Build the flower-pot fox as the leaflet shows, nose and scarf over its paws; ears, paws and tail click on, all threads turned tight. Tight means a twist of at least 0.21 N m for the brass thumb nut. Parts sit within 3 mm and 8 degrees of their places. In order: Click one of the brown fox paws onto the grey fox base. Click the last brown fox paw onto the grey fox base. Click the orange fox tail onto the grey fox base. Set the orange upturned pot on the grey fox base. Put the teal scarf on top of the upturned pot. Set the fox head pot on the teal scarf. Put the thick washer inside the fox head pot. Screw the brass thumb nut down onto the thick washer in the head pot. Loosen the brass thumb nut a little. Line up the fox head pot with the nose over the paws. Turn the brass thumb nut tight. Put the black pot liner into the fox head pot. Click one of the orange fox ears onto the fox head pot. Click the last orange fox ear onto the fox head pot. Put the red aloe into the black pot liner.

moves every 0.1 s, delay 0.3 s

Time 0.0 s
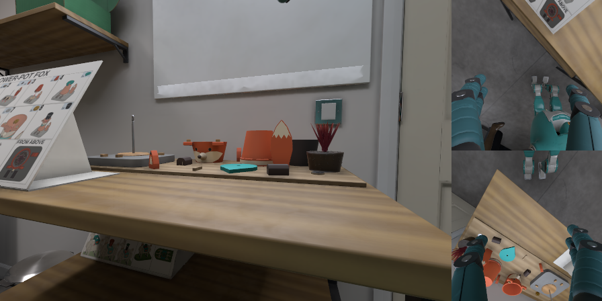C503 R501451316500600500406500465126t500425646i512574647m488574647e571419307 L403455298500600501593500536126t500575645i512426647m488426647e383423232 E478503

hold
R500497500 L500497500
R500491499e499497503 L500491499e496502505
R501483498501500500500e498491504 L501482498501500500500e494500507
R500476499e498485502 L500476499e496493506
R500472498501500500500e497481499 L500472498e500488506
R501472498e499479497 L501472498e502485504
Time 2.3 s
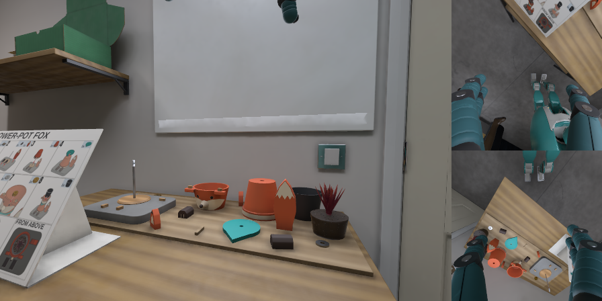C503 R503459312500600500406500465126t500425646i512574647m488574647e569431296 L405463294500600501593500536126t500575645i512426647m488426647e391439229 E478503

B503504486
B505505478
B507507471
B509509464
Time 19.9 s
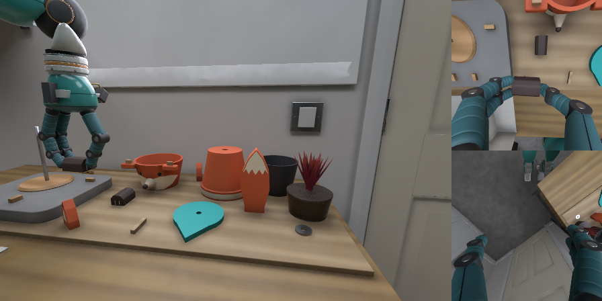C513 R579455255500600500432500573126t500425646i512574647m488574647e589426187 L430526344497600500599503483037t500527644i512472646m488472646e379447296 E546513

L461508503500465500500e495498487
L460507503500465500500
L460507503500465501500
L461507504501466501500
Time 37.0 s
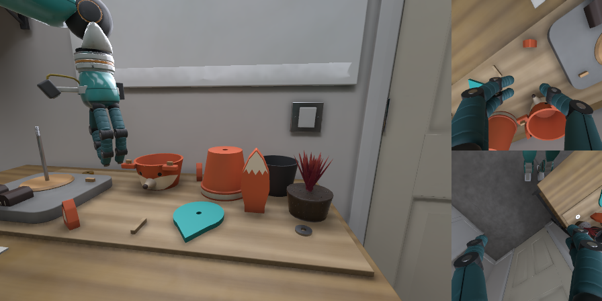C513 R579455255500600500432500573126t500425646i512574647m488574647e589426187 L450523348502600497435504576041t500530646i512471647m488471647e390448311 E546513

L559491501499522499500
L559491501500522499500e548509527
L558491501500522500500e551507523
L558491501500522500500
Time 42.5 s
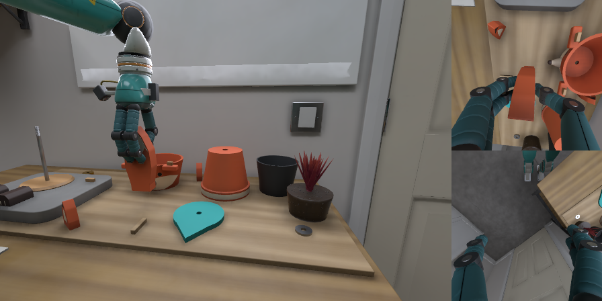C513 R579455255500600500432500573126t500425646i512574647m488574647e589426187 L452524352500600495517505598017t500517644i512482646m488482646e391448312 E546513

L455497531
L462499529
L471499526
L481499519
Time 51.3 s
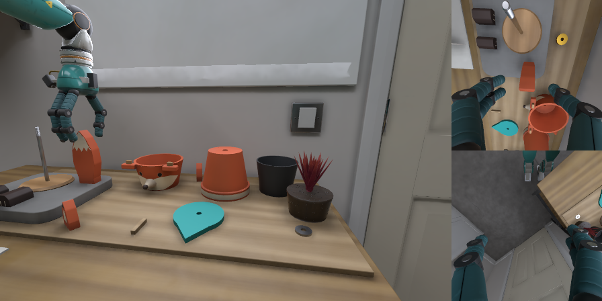C513 R579455255500600500432500573126t500425646i512574647m488574647e589426187 L418515374499600495516505599079t500549645i512453647m488453647e389447309 E546513

L553505500501500500500
L558509500
L560510500501500499500
L560511500501500499500e529513525
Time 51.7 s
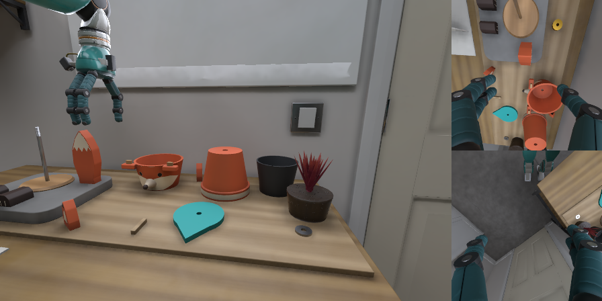C513 R579455255500600500432500573126t500425646i512574647m488574647e589426187 L434508374499600496516504599101t500560646i512442647m488441647e394450315 E546513

L559511500501500500500e533511523
L559510501502500500500
L559513500
L559508501
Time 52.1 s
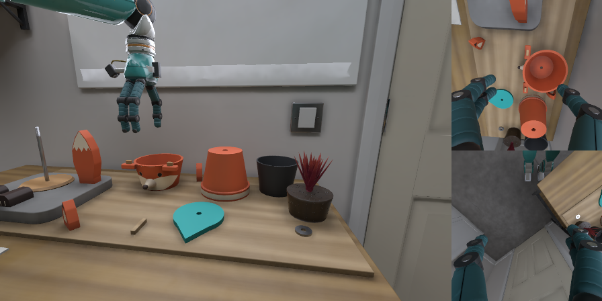C513 R579455255500600500432500573126t500425646i512574647m488574647e589426187 L460513373500600497516503599101t500560646i512442647m488441647e407456326 E546513

L554509500501500499500
L547509499
L536507500
L525505500501500500500
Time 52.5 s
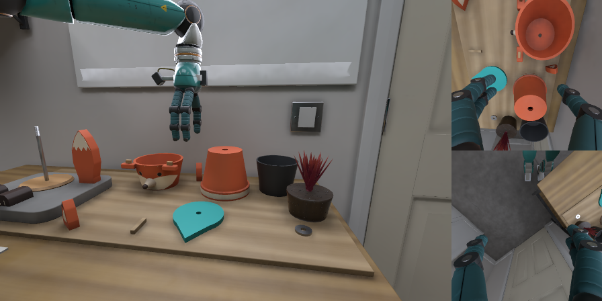C513 R579455255500600500432500573126t500425646i512574647m488574647e589426187 L486517373500600499516501599101t500560646i512442647m488441647e426462334 E546513

L512503500
L503501500
hold
hold
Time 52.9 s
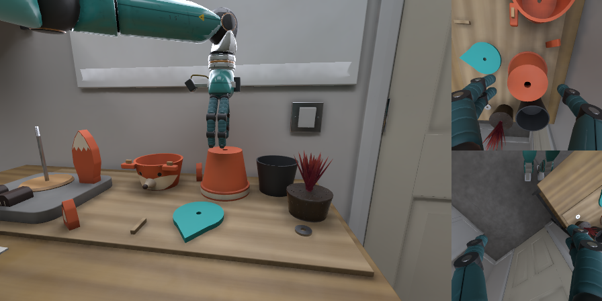C513 R579455255500600500432500573126t500425646i512574647m488574647e589426187 L500519373500600500516500599101t500560646i512442647m488441647e436464336 E546513

L501509500
L501518500
L501522500
L500521501t500495500i500504500m500504500
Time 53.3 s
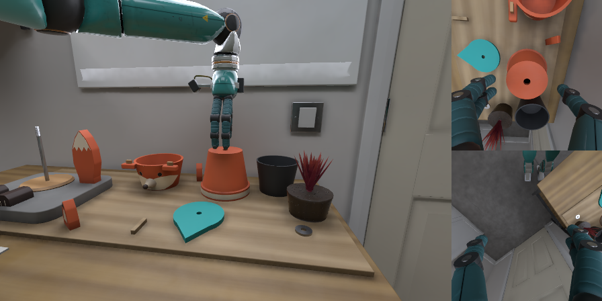C513 R579455255500600500432500573126t500425646i512574647m488574647e589426187 L500520373500600500516500599101t500560646i512442647m488441647e436464336 E546513

L500516500t500494500
L500510500i500504500m500505500
L500505500m500502500
Lt500488501i500509501m500509501
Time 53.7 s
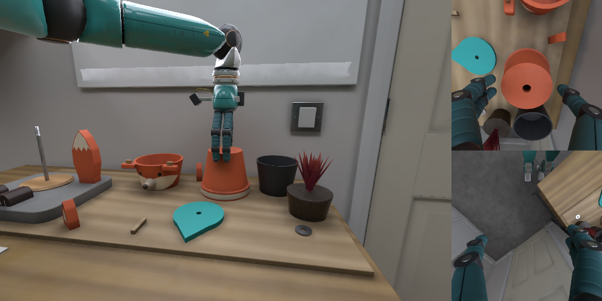C513 R579455255500600500432500573126t500425646i512574647m488574647e589426187 L500528373500600500516500599100t500559646i512442647m488442647e436467336 E546513

L500500500t500501500i500502500m500502500
Lt500492500i500509500m500509500
Lt500481499i500516500m500516500
Lt500466495i500526498m500526498
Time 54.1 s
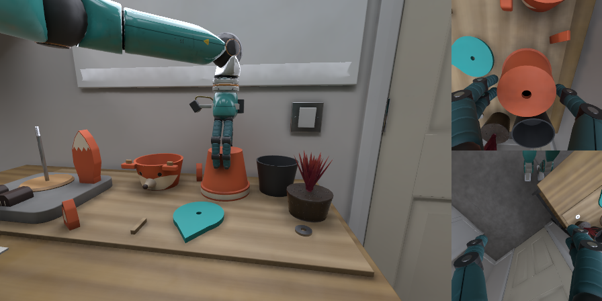C513 R579455255500600500432500573126t500425646i512574647m488574647e589426187 L500531373500600500516500599089t500553646i512447647m488447647e436469336 E546513

Lt500466495i500525498m500526498
Lt500462492i500529496m500530496
hold
Li500530496
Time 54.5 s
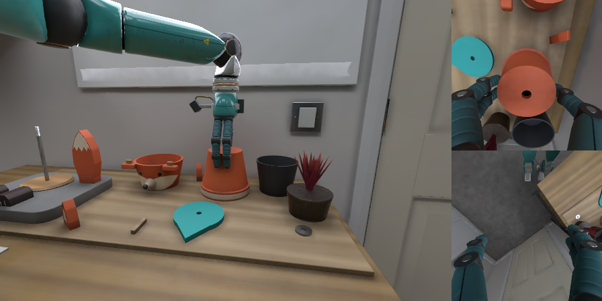C513 R579455255500600500432500573126t500425646i512574647m488574647e589426187 L500531373500600500516500599081t500549646i512452647m488451647e436469336 E546513

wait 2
L500488500
L500474500
L500458500
L497450499
L489450500
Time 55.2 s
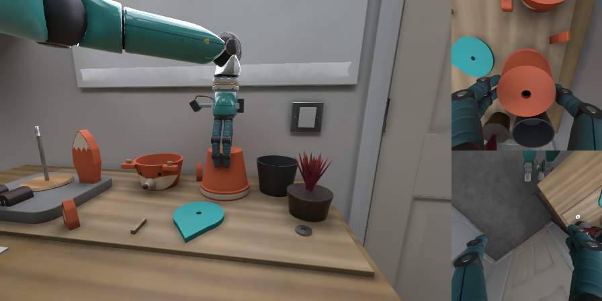C513 R579455255500600500432500573126t500425646i512574647m488574647e589426187 L500530373500600500516500599081t500549645i512452647m488451647e436468336 E546513

L479458500
L465468499500500500500e472483492
L453476498e461484488
L445482498
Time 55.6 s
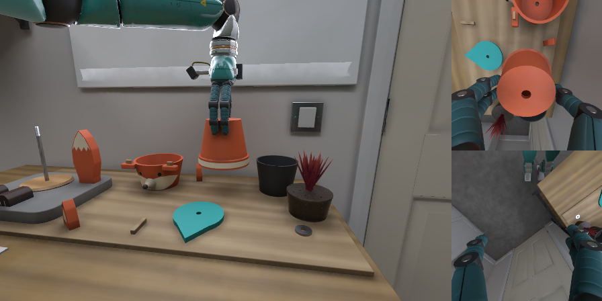C513 R579455255500600500432500573126t500425646i512574647m488574647e589426187 L498510373500600500516500599081t500549645i512452647m488451647e434461335 E546513

L442483498
L442486498
L443486499
L442485499
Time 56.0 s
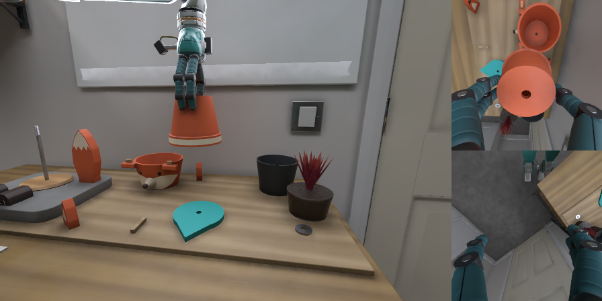C513 R579454255500600500432500573126t500425646i512574647m488574647e590426187 L479499373501600501516499599081t500549645i512452647m488451647e419454330 E546513

L442484498
L441486498
L441488498
L441490498
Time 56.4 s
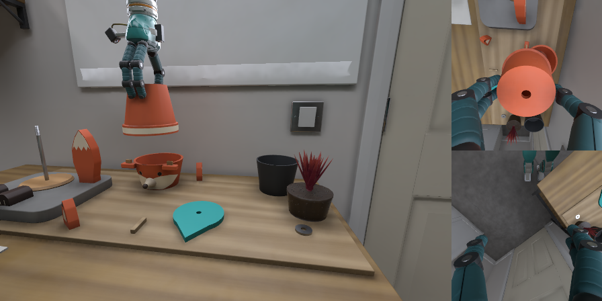C513 R579455255500600500432500573126t500425646i512574647m488574647e590426187 L451492373501600500516499599081t500549645i512452647m488451647e398449318 E546513

L441492498
L440495498
L441500498e485498481
L448509498
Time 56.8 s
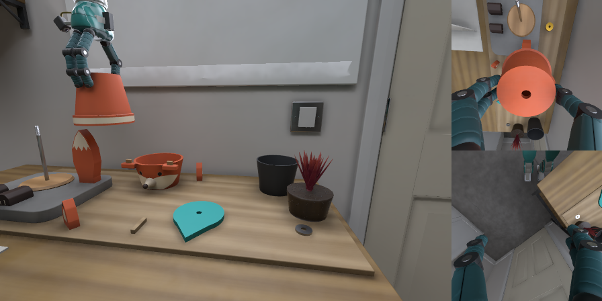C513 R579455255500600500432500573126t500425646i512574647m488574647e590426187 L428488372501600500516500599081t500549645i512452647m488451647e390447310 E546513

L456519499
L467529499
L477536499
L488538499
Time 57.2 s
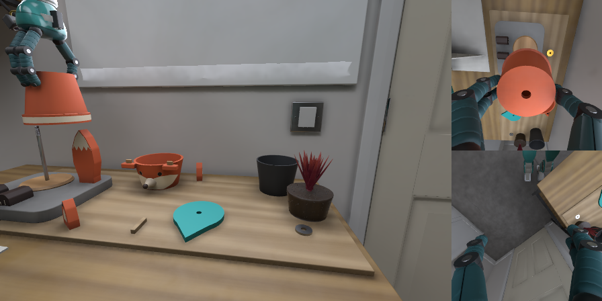C513 R579455255500600500432500573126t500425646i512574647m488574647e590426187 L401491372501600500516500599081t500549645i512452647m488451647e382445300 E546513

L495534500
L500526500
L501516500
L500507499
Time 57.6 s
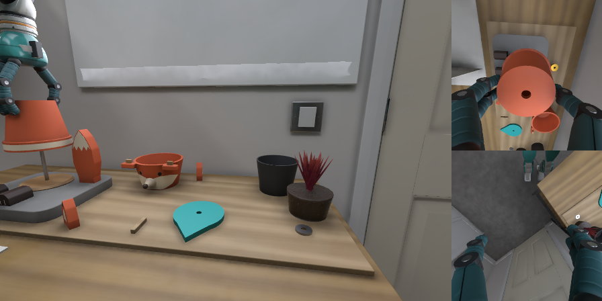C513 R579455255500600500432500573126t500425646i512574647m488574647e590426187 L393505372501600500516500599081t500549645i512452647m488451647e381445298 E546513

L500501499
hold
hold
hold
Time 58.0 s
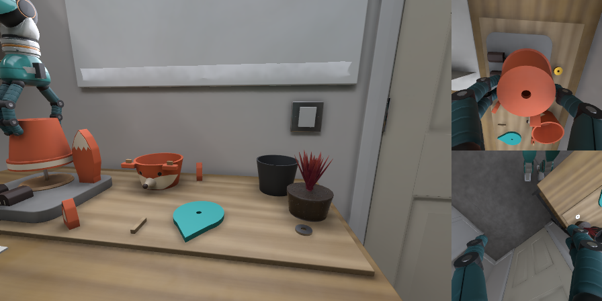C513 R579455255500600500432500573126t500425646i512574647m488574647e590426187 L392513372501600500516500599081t500549645i512452647m488451647e381445299 E546513

L501501500
L501503500
L500507500e498504501
L500510500
L500512500
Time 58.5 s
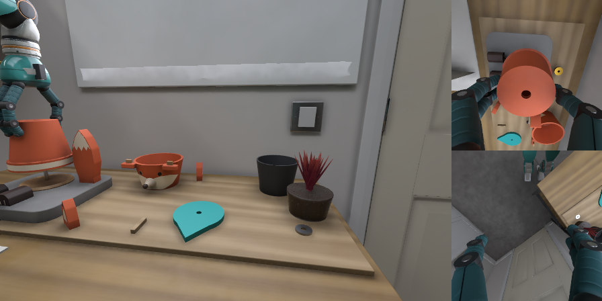C513 R579455255500600500432500573126t500425646i512574647m488574647e590426187 L393514372500600500516500599081t500549645i512452647m488451647e381445299 E546513

L500514499
L501512500
L501510500
L500507499
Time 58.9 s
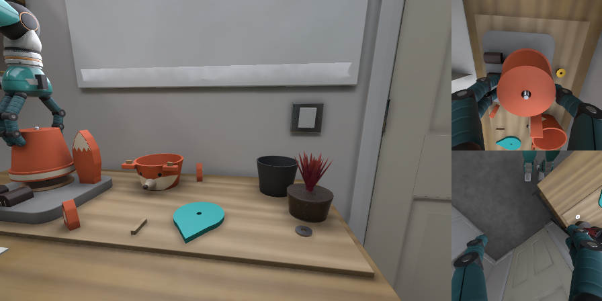C513 R579455255500600500432500573126t500425646i512574647m488574647e589426187 L393520372501600500516500599081t500549645i512452647m488451647e381447300 E546513

L500505499
L500504500
L500503500
L500501500
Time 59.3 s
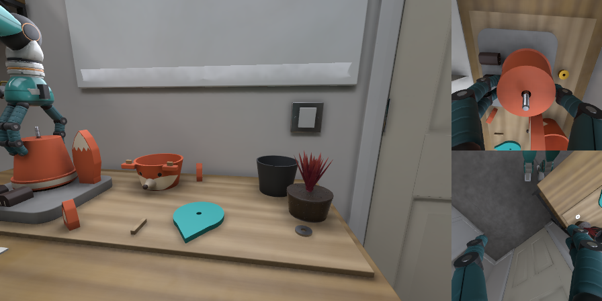C513 R579455255500600500432500573126t500425646i512574647m488574647e589426187 L393524372501600500515500599081t500549645i512452647m488451647e381447300 E546513

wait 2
L500500500t500481499i500515499m500516499
Lt500499500i500500501m500500501
Lt500502500i500499500m500499500
Lt500502500i500497500m500497500
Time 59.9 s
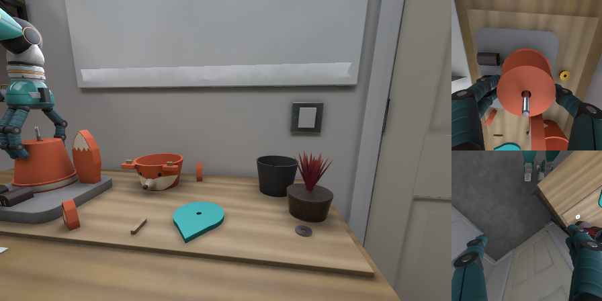C513 R579455255500600500432500573126t500425646i512574647m488574647e589426187 L393526372501600500516500599081t500549645i512451647m488451647e382447301 E546513

Lt500503500i500497500m500497500
Lt500507500i500494500m500494500
Lt500506500
Lt500504500i500497499m500497499
hold
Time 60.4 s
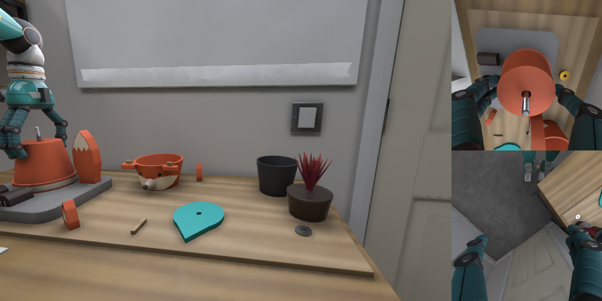C513 R579455255500600500432500573126t500425646i512574647m488574647e589426187 L393526372501600500516500599088t500553646i512448647m488448647e382448301 E546513

Lt500499500
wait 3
L500488500t500504500i500496500m500496500
L501476499500501500500t500507500i500493500m500493500
L505472498500503500500
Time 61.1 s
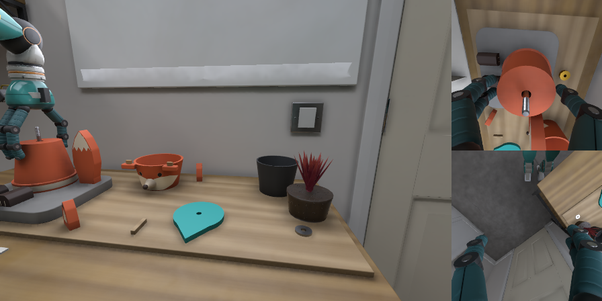C513 R579455255500600500432500573126t500425646i512574647m488574647e589426187 L393526372501600500516500599096t500557646i512444646m488444646e382447301 E546513

L512474497500506500500
L523476493500511500500
L535480489499517500500e498501497
L547488486499522500500
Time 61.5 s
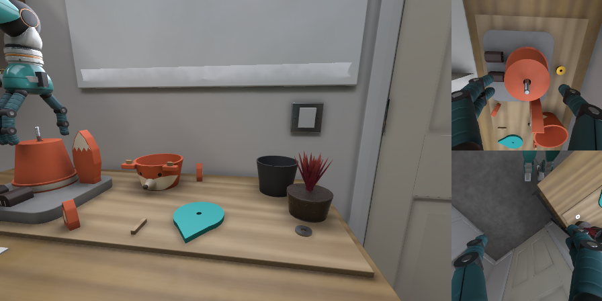C513 R579455255500600500432500573126t500425646i512574647m488574647e589426187 L394516371500600500519500598108t500563646i512438647m488438647e381446299 E546513

L554498484500524500500
L555509483500525500500
L555518483499526500500
L554523484499526500500
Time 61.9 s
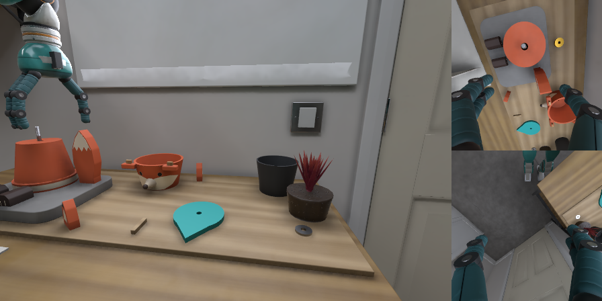C513 R579455255500600500432500573126t500425646i512574647m488574647e589426187 L411509366500600500545500589109t500564645i512437646m488437646e380446298 E546513

L553525484499525499500
L553526484500525499500
L552525484500525499500
L552525483500525500500
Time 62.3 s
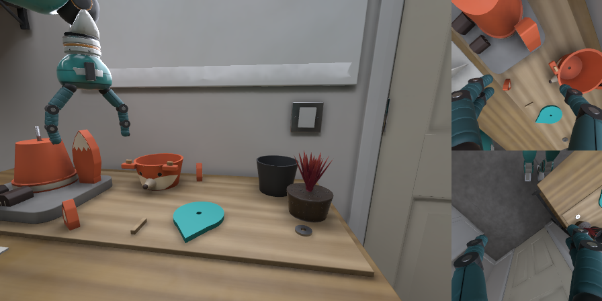C513 R579455255500600500432500573126t500425646i512574647m488574647e589426187 L437518357499600500578501562110t500564645i512437646m488437646e386447306 E546513

L552526483500525500500
L552526484499525499500
L552525484499525499500e535514529
L548523485500523500500e538512526
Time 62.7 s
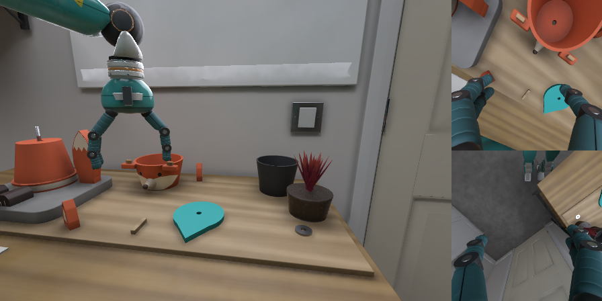C513 R579455255500600500432500573126t500425646i512574647m488574647e589426187 L460529350499600500596501528110t500564645i512437646m488437646e396452317 E546513

L543520487501521499500
L532517489500516500500
L522510493500511499500
L511505497
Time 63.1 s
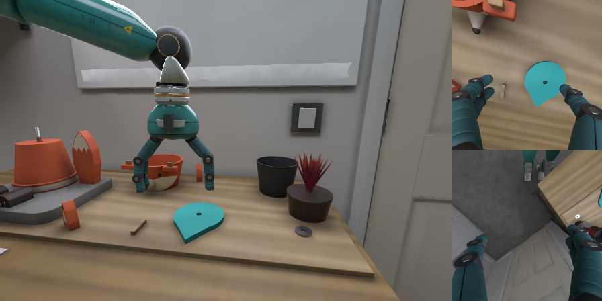C513 R579455255500600500432500573126t500425646i512574647m488574647e590427187 L481540343499600500600501493110t500564645i512437646m488437646e412458329 E546513

L503502499
L500500500500500500500
hold
L500501500
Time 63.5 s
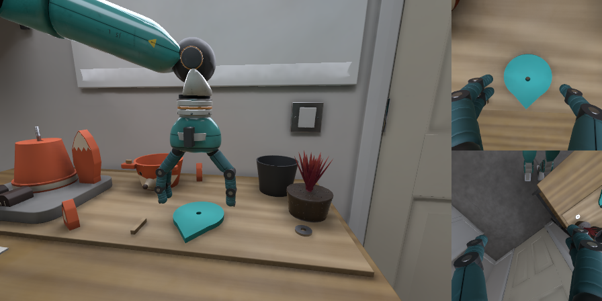C513 R579455255500600500432500573126t500425646i512574647m488574647e589426187 L487542341500600500599500483110t500564645i512437646m488437646e417460331 E546513

L501506501
L501513502
L501516501
L501515500t500496500i500504500m500504500
L500511500t500495501i500503501m500503501
L499507500t500497500i500503500m500503500
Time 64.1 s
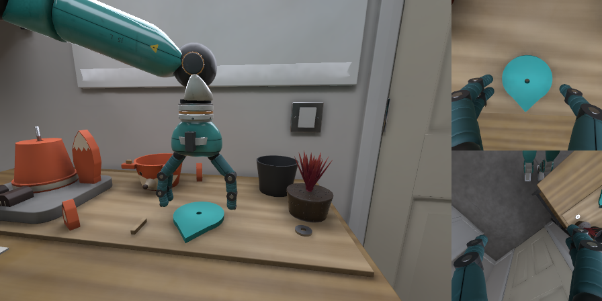C513 R579455255500600500432500573126t500425646i512574647m488574647e589426187 L487545341500600500599500483110t500564645i512437646m488437646e418461332 E546513

L500504500t500498500i500502500m500502500
Lt500495501i500504501m500504501
Lt500494501i500505501m500505501
Lt500493501i500506501m500506501
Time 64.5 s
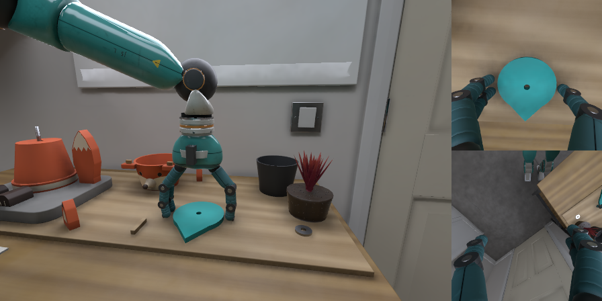C513 R579455255500600500432500573126t500425646i512574647m488574647e589426187 L487550341500600500599500483103t500560646i512440647m488440647e419463332 E546513

hold
hold
Li500505500
hold
hold
Lt500493500i500504500m500506500
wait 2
